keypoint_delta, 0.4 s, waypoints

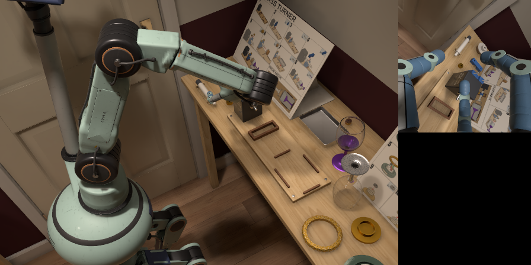R -44 843 909, -42 57 70, 74 -23 63, 56, tips 0 -40 147, 29 17 147, -30 17 147. Base. Camera 1101, -10 75 65, 99 13 0

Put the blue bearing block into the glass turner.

R550512634541557430459555434t500513498i489494497m512493496 B501500500
